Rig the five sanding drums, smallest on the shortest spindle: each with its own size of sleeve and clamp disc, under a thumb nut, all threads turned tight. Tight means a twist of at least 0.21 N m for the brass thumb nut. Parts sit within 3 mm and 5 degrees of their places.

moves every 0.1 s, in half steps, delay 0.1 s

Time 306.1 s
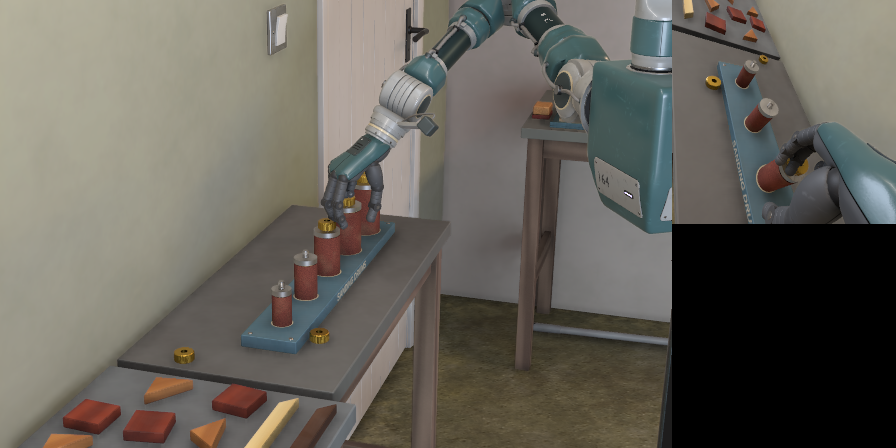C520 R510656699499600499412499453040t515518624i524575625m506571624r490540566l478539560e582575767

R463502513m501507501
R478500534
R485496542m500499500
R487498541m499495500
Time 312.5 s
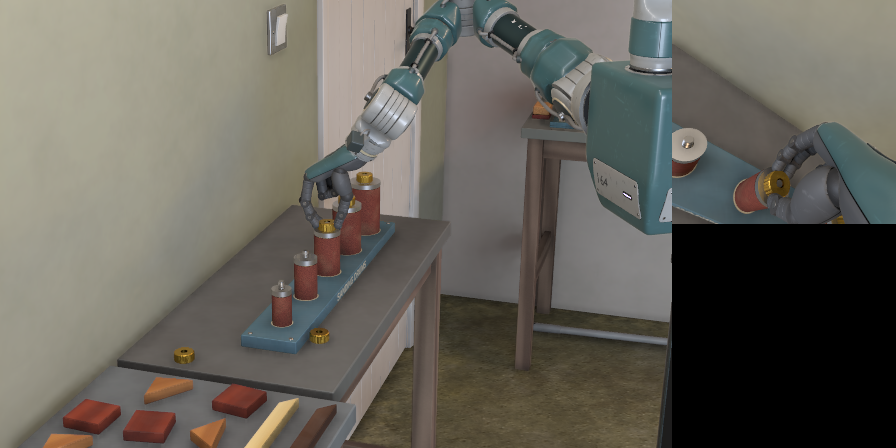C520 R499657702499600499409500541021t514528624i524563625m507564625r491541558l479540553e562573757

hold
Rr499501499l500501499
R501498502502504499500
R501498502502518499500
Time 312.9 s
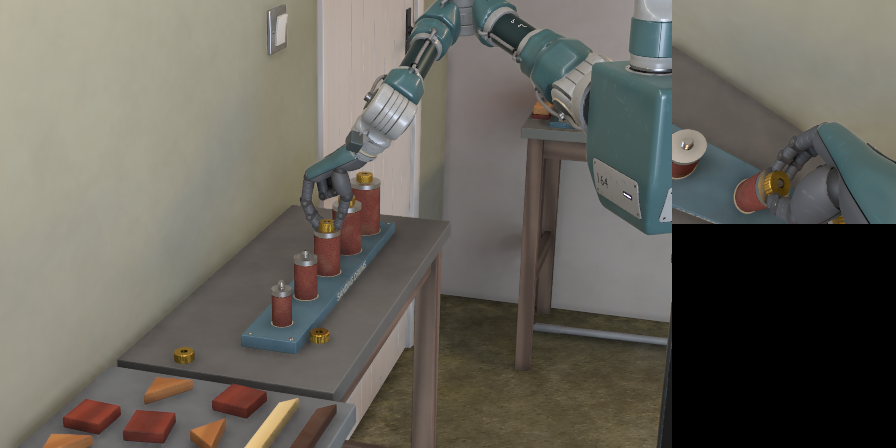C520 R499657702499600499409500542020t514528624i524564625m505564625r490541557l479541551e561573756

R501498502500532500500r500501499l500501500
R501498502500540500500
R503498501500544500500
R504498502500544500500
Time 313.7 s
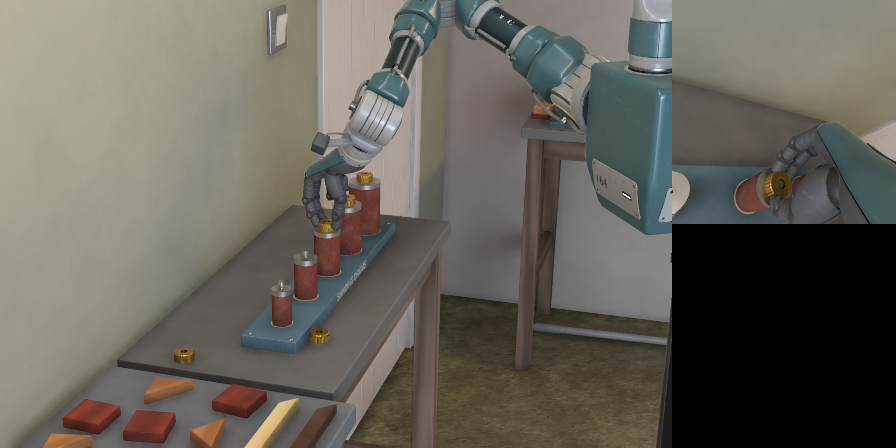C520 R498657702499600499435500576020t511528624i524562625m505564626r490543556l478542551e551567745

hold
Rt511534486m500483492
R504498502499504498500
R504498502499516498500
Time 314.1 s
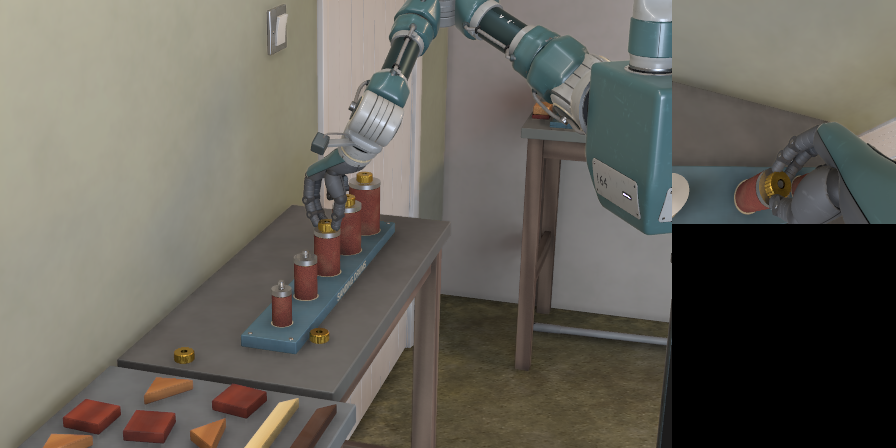C520 R499657702499600499436500576020t512528624i524563625m505564626r490543556l478542551e551567745

R504500502500530500500
R504498502502538499500
R505498501501536497500
R505498501499524498500
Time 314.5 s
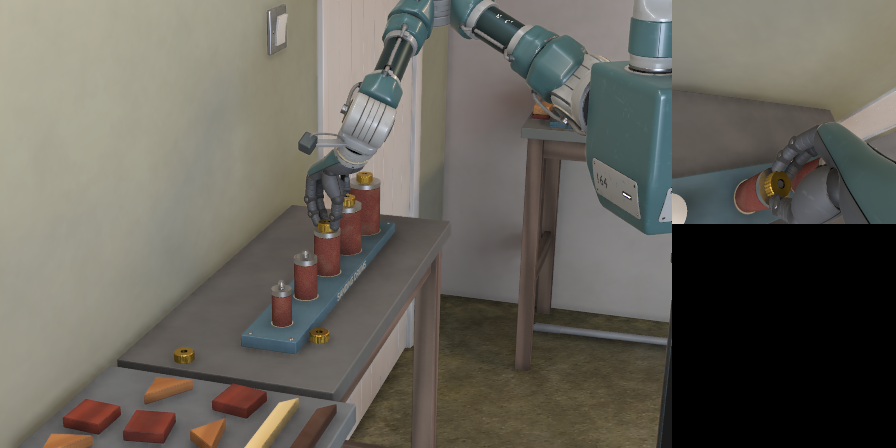C520 R498657702499600499453500588020t511528624i524562625m505564626r490543556l478542551e547566740

Rt513533486i497485494m500482492
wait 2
Rt507518495i498492497m500490496
R505496501t499500500i499500500m499500500
R505494501t500499500i500501500m500501500
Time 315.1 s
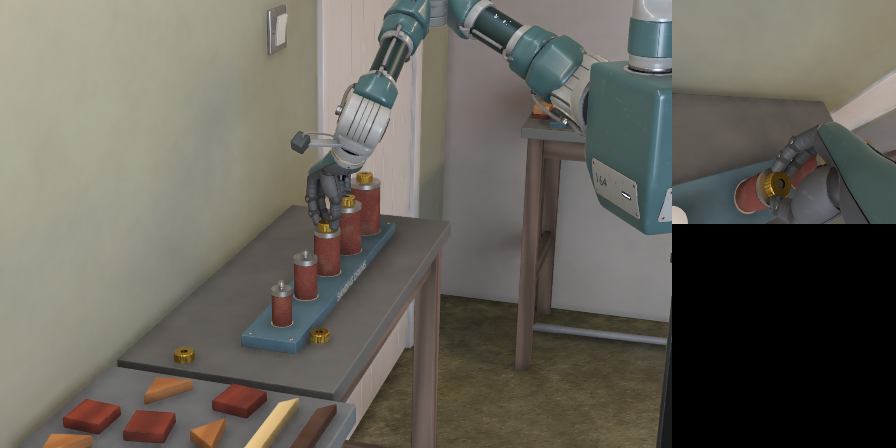C520 R498657702499600499457501590022t510527624i525563625m506565626r490543556l478542551e547566740

R505492501t500499500i500502500m499501500
R504482500t501499500i500502500m500502500
R502474496500498500500t500498500i500502500m500503500
R502472487503486501500t502493500i499508500m500508500r500498503l500498502
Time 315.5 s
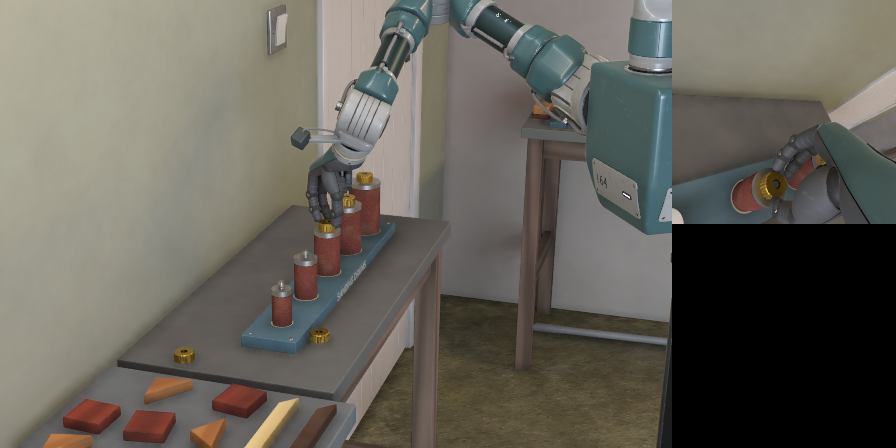C520 R499654702499600499457501590026t510525624i525566625m505568626r490543556l478542551e548564741

R501476478503474501500t503488500i499513500m501512499r500497504l501498503
R501482471503466501500t504490500r500498507l501498505
R502490468503462501500l500500504
R501494467504460500500r500500504l500500503
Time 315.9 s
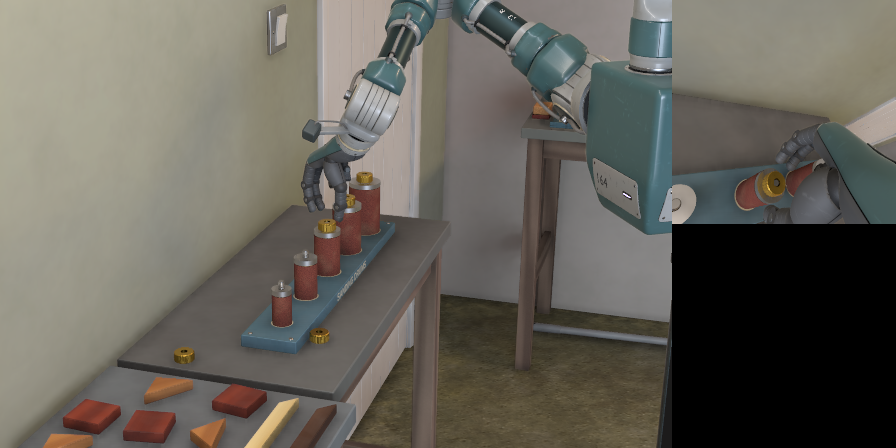C520 R499651697499600501438499579049t514515624i524578625m506579625r490540563l479539556e549562740

R501496467504460500500r500500502
R501498467503462501500t501500500r500500502l500500502
R502500468504462502500r500500502
R502502468504460502500
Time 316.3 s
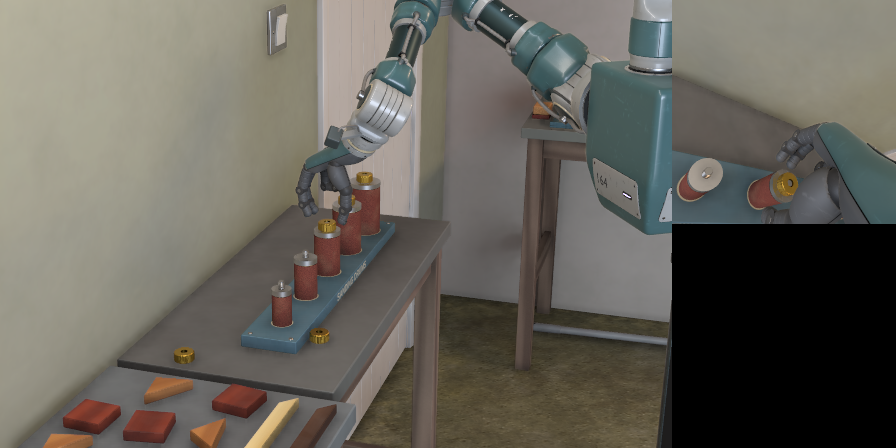C520 R498650691498600504419496558050t515514624i524579625m506579625r490540565l478540558e549561739

R501504467503460501500l501500501
R501504467503460501500
R502504468503462501500
R502506468503462501500
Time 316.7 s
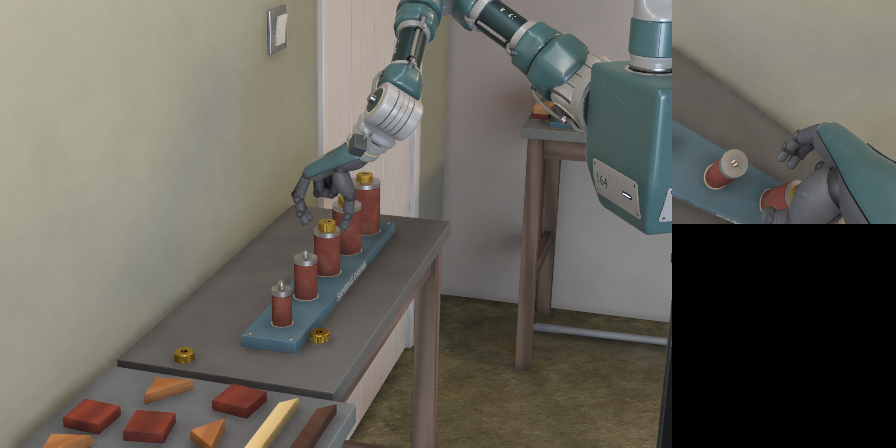C520 R498651683496600506405494530050t515514624i524579625m506580625r490540566l479540559e549561740

R502506468503460501500
R503506466503460501500
R503506466503460501500
R501508467504462502500
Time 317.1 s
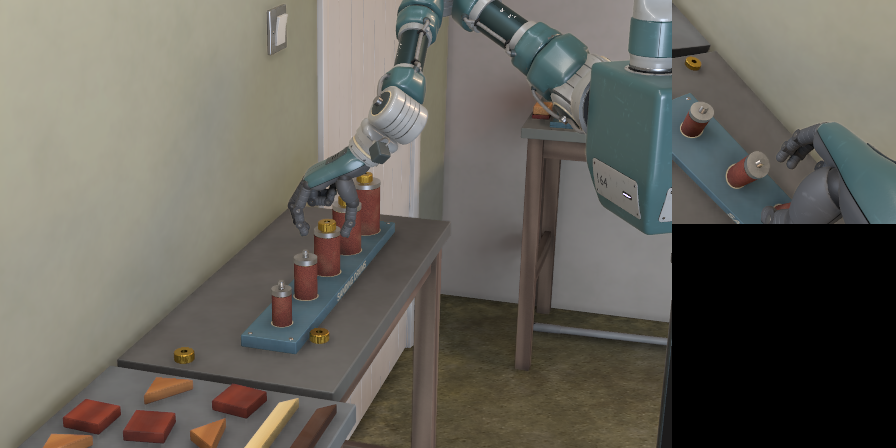C520 R498653678494600507400493505050t515514624i524579625m506580625r490540566l479540559e549562740

R502508468504462502500
R502508468503462501500
R501508467503460501500
R501510467503460501500
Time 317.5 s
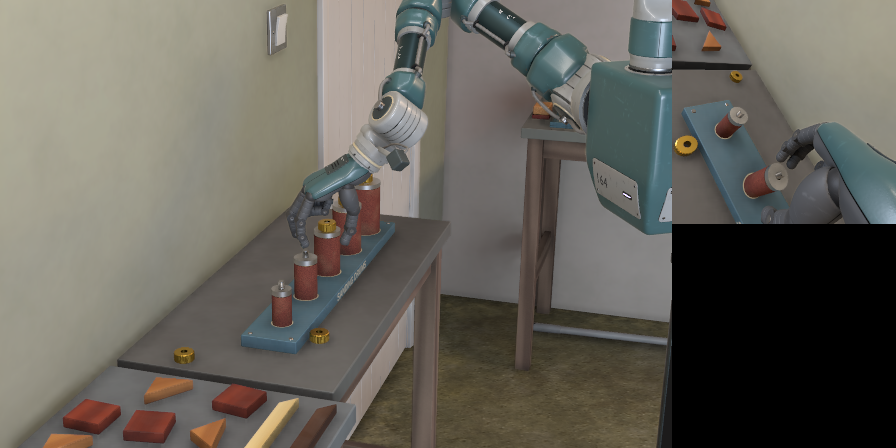C520 R498654671491599508403493477050t515514624i524579625m506580625r490540566l479540559e548562739

R502512468504460500500
R502512468503462501500
R501510467503462501500
R501512467503462501500
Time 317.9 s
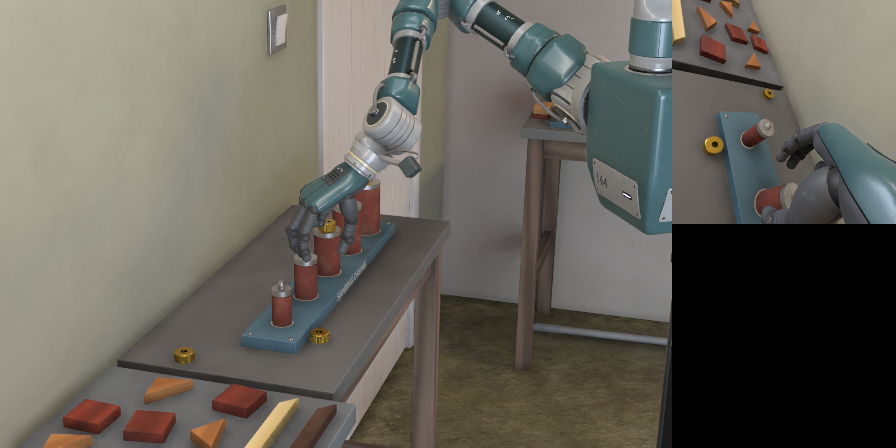C520 R497657665488599508413494451050t515514624i524579625m506580625r490540566l479540559e546562737

R501514467503460501500
R502514468503460501500
R502514468503460501500
R502516468504462502500
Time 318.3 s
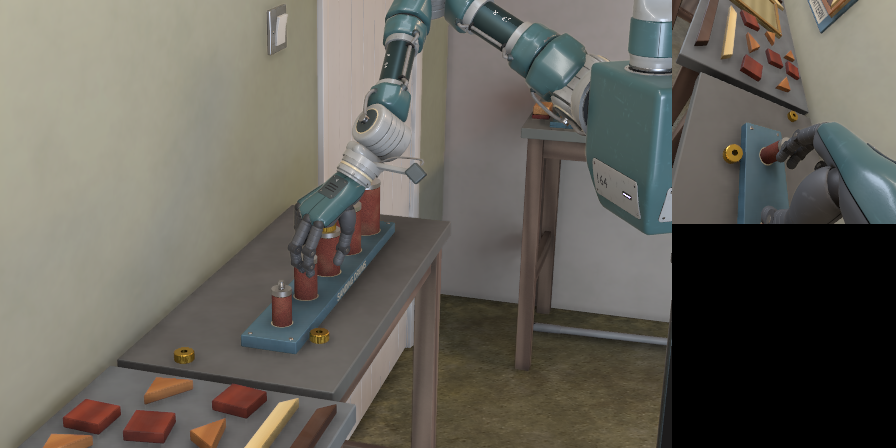C520 R497660658486599507430495429050t515514624i524579625m506580625r490540566l479540559e544561733

R502518468504462502500
R502520468503462501500
R499520468503460501500
R501524467503460501500
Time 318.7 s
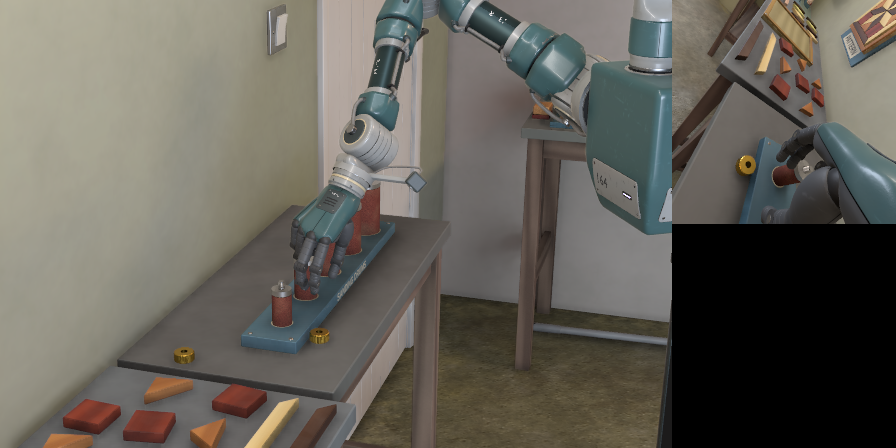C520 R497664652483598505453496412050t515514624i524579625m506580625r490540566l479540559e539560725

R502528468503462501500
R502532473503466501500
R503536477503470501500
R502534480503478501500
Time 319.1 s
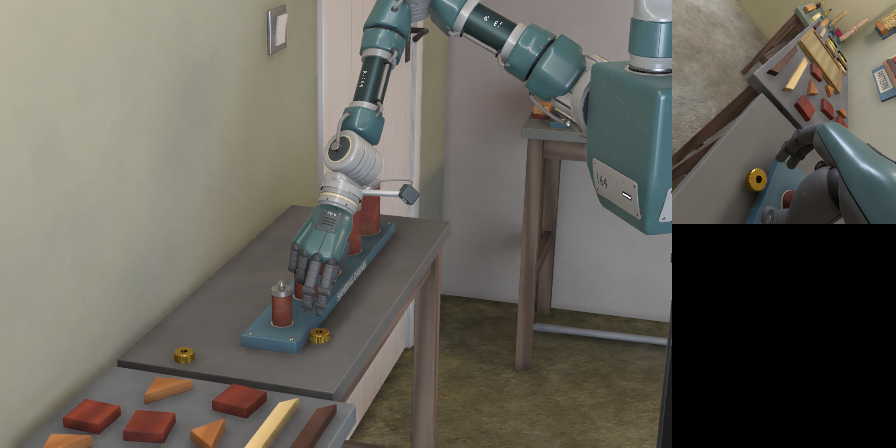C520 R497672646482598503478499402050t515514624i524579625m506580625r490540566l479540559e534562716

R502530487501486502500
R503518493500494500500
hold
hold
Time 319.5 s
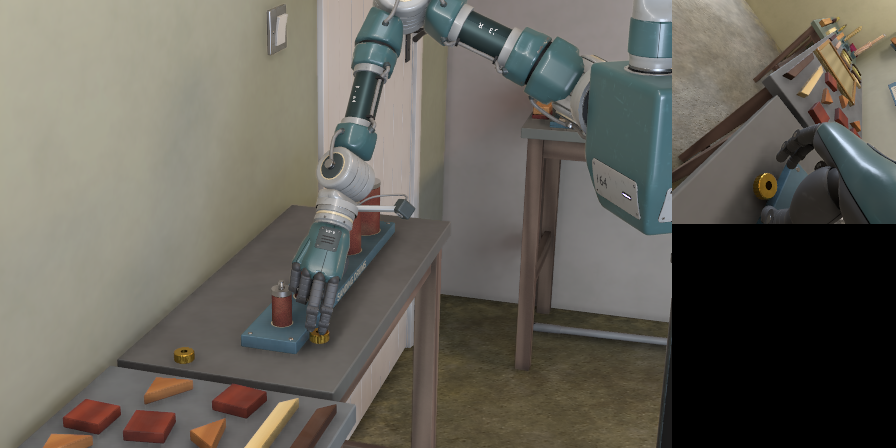C520 R497675645482598503482499402050t515514624i524579625m506580625r490540566l479540559e532565714

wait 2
R502508499t500505500i500496500m500496500
R502516499i500495500m500495500
R502522499t500505500i500495500
R503522498t500504500i500495500m500495500
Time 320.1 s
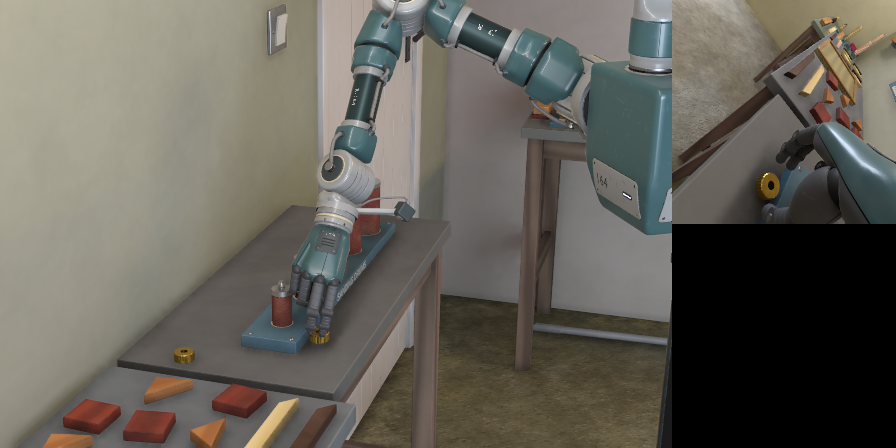C520 R497678645482598503482499402041t515518624i524575625m506575625r490540566l479540559e531568715

R503518498t500504500i500495500m500495500
R502512499i500496500
Rt500504500i500496500m500495500
Rt500504500i500496500m500496500
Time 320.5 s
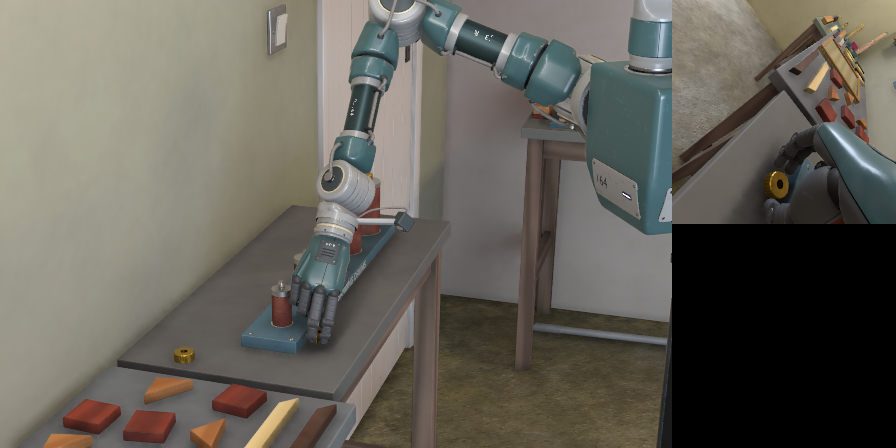C520 R497681645482598503482499402033t515522624i524570625m506570625r490540566l479540559e530571716

R503500498t500504500i500496500m500495500
Rt500504500i500496500m500495500
Rt500504500i500496500m500495500
Rt500499500i500495500m500501500
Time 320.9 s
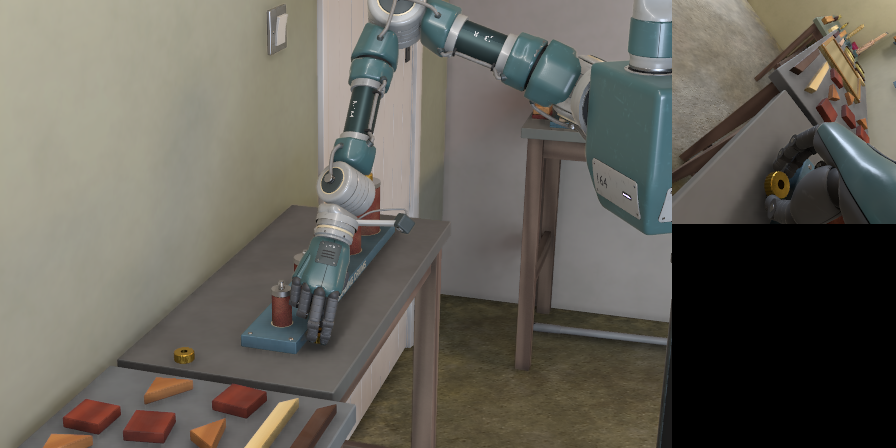C520 R497681645482598503482499402025t515525625i524565625m506566626r490540566l479540559e530571716

Rt500501500i499500500m500499500
Rt500507498i499499499m500497498r500500499
R502496499t501513497i499497499m500494498r500500497l500500497
R503484501t501510498m500495498
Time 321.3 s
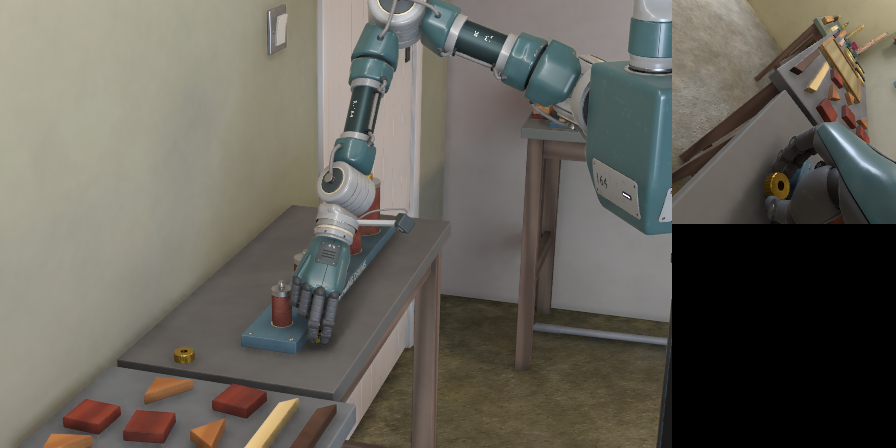C520 R497681645482598503482499402024t515526624i523564625m506565625r490540566l479540559e530571716

R502466503500504500500t500510498m500494498r500500497
R499440514500514500500i500495499r500500497l501501498
R496422528500524500500r500500497l501501498
R493420542500532500500t501512497i499495498m500493498r500500497l500501498
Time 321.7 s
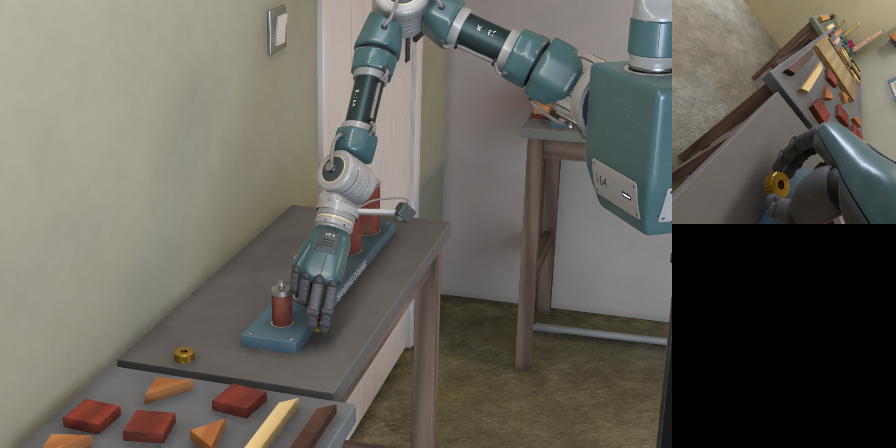C520 R496673647482598503476499403023t515527624i524564625m506565625r490540562l479540556e535561717

R491432547500538500500t501514497i499494498r500500497l500500498
R492446549502540499500t501514496m499492497l500500498
R492454549502540499500r500501497l500501498
R491460547503540501500l500501498e536482537
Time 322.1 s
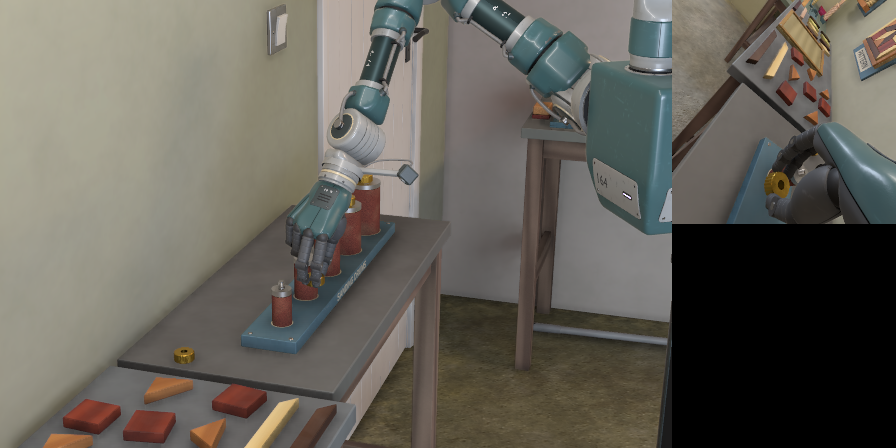C520 R495660657484598508452499413022t515527624i524563625m506565625r490540559l479541553e544551722

R491464547501540502500e532502553
R494472548500540500500r499501499e527518561
R492476549500540500500e523528561
R494486544502536499500e518536557
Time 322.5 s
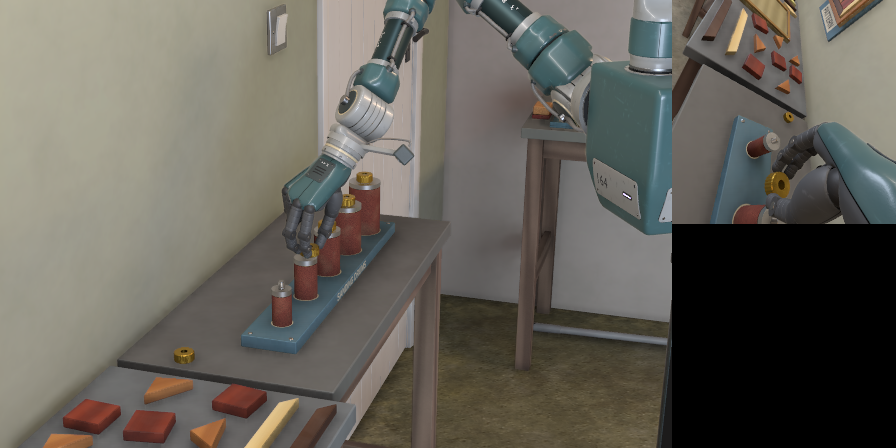C520 R492652669487598512426499433022t515527624i524563625m506565625r490542557l478542551e550553734

R493494539502532499500r500502499
R498506527500524500500
R499512514501514502500
R500510504
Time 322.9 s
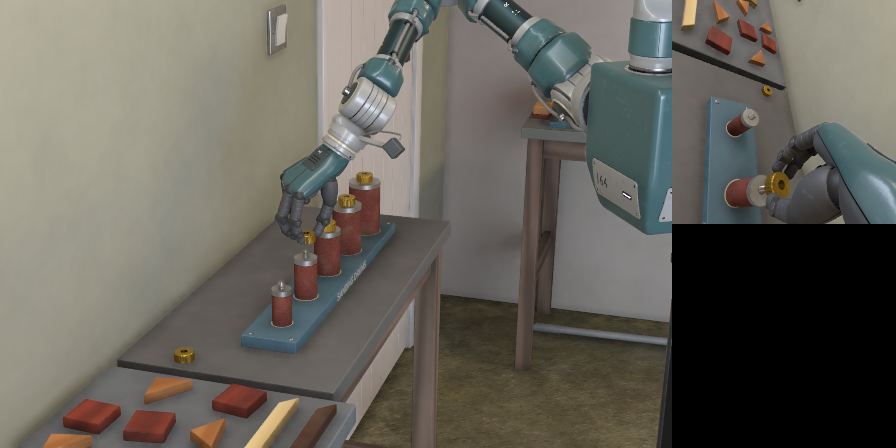C520 R491653675490599514416499446022t515527624i524563625m506565625r490543556l478542551e552558740

hold
R502498499500500500500
hold
hold
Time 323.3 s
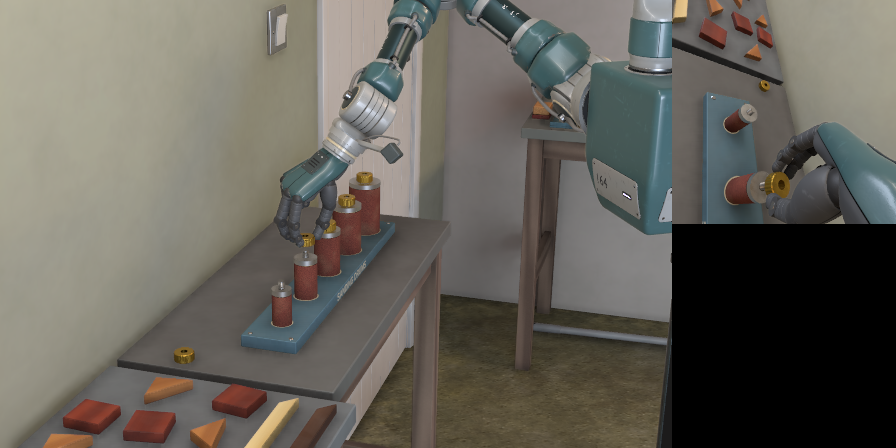C520 R491654676490598514415499447022t515527624i524563625m506565625r490543556l478542551e551559740

R503500498
R502502496499500498500
R504506495
R502508496499500498500
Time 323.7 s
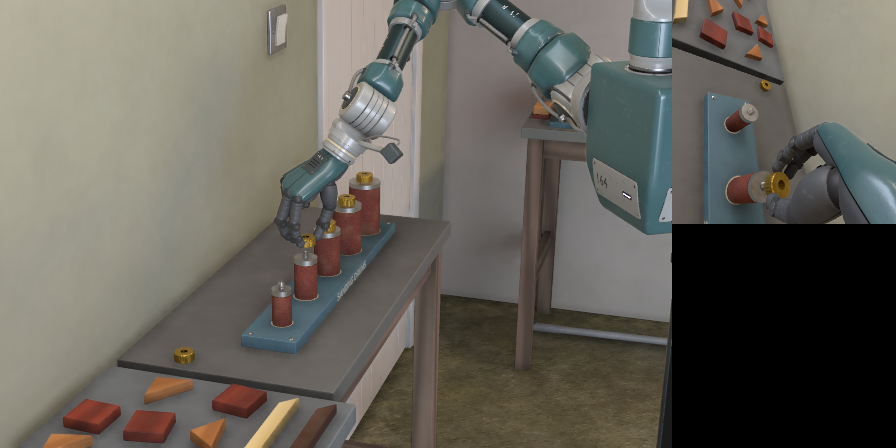C520 R491654675491599514415500447022t515527624i524563625m506565625r490543556l478542551e551559740

R502510496
R502508499
R503508498
R503508498
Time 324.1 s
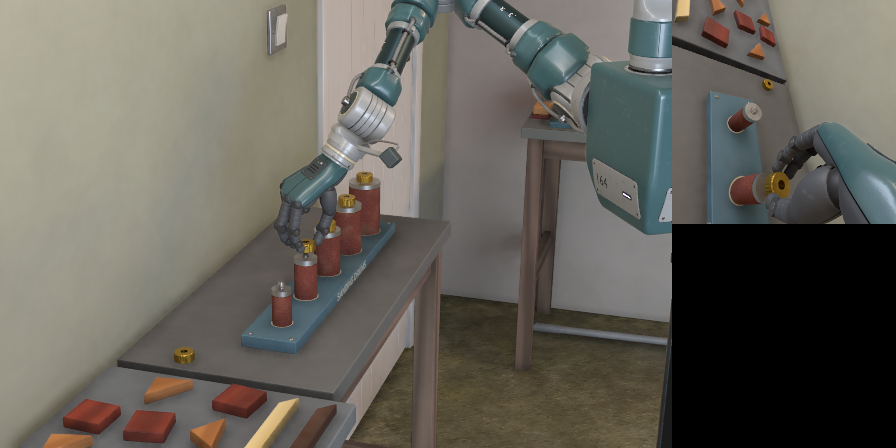C520 R491656675491599514415500447022t515527624i524563625m506565625r490543556l478542551e550560740

R503510498
hold
hold
hold
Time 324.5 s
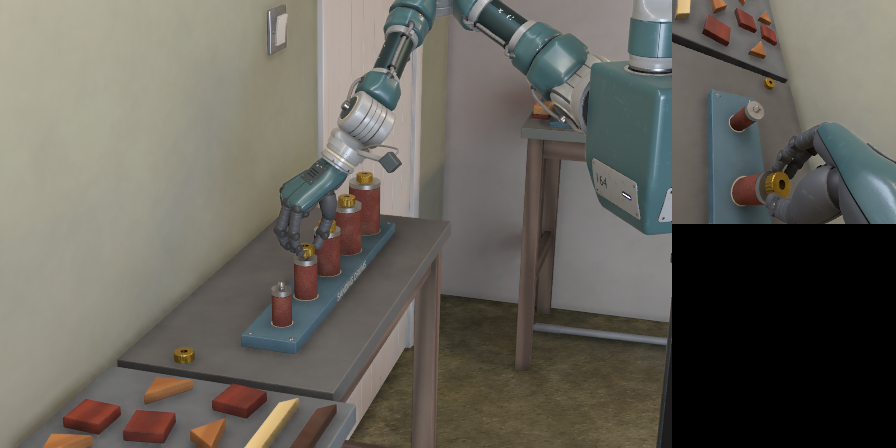C520 R491658675491599514415500447022t516528624i524563625m505566625r490543556l478542551e549561740

R510500505492500495500t500506499i499497499m500496499
R516500511485500490500t500499500i500499500m500499500
R521500515478500487500i500501500m500500499
R522502517478500487500t500496500i500499499m500499499
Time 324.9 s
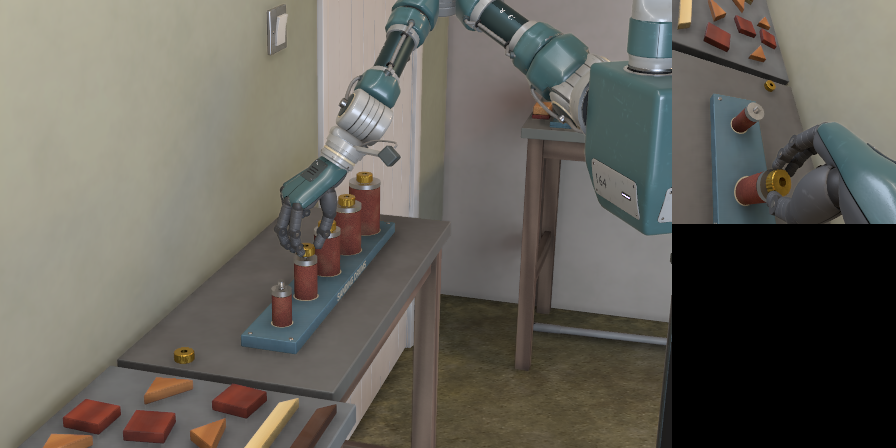C520 R492657676496600505415499447027t516528624i525568626m505572627r490543556l478542551e553562744

R509502527t500496500i499498499m500497499
R498504536t500496500i499497499m500495499
R501504541501502497500t500492500i498501498m500499498r500498503l500499502
R513504541i497496498m501502498r500497504l500498505
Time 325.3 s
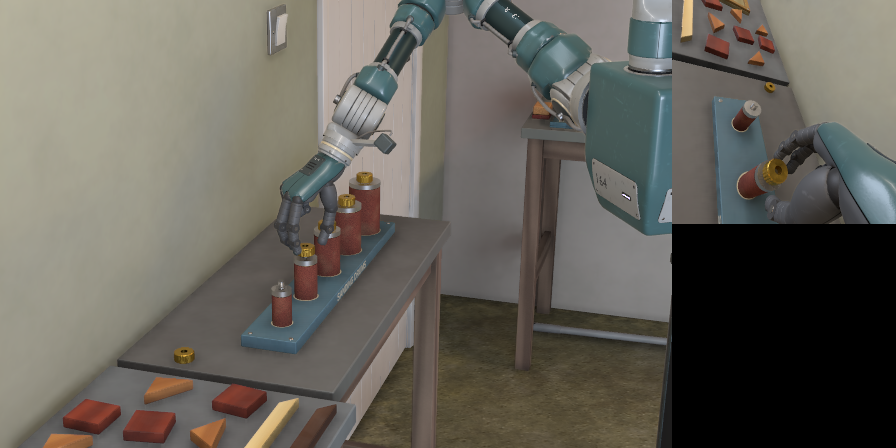C520 R492658681499600498415498447039t515523624i527583626m505571626r490543556l478541552e557561747

R530504531t500495501i495491498r500498507l500499504
R545502513i496485498m501502500r500499505
R549500489i499484499r500499503l500500502
R542498470i500490499r500500502
